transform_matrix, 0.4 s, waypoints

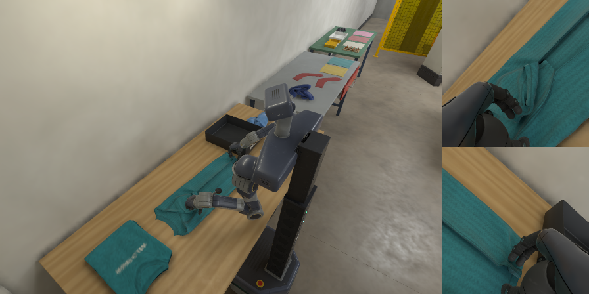R 391 -206 854, 1 0 -100, 100 0 1, 34, tips 15 22 124, 24 72 126, 6 72 126, -10 40 66, -22 39 60. L 328 283 862, 0 0 -100, -97 26 0, 34, tips 15 -22 124, 23 -71 125, 7 -72 125, -10 -40 66, -22 -39 59. Base. Camera -246 869 1987, 44 -63 -64, -82 -57 0
right matrix: -0.003 1.000 0.005 0.391 1.000 0.003 0.000 -0.206 0.000 0.005 -1.000 0.854; gripper: 0.034; thumb: 0.015 0.022 0.124; index: 0.024 0.072 0.126; middle: 0.006 0.072 0.126; ring: -0.010 0.040 0.066; little: -0.022 0.039 0.060
left matrix: -0.258 -0.966 -0.003 0.328 -0.966 0.258 0.004 0.283 -0.003 0.004 -1.000 0.862; gripper: 0.034; thumb: 0.015 -0.022 0.124; index: 0.023 -0.071 0.125; middle: 0.007 -0.072 0.125; ring: -0.010 -0.040 0.066; little: -0.022 -0.039 0.059
base: 0.000 0.000 0.000

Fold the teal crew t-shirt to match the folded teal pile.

right matrix: -0.002 1.000 0.005 0.390 1.000 0.002 -0.001 -0.205 -0.001 0.005 -1.000 0.877; gripper: 0.035; little: -0.021 0.039 0.060
left matrix: -0.259 -0.966 -0.003 0.327 -0.966 0.259 0.002 0.285 -0.001 0.004 -1.000 0.886; gripper: 0.035; index: 0.023 -0.072 0.125; little: -0.021 -0.039 0.059
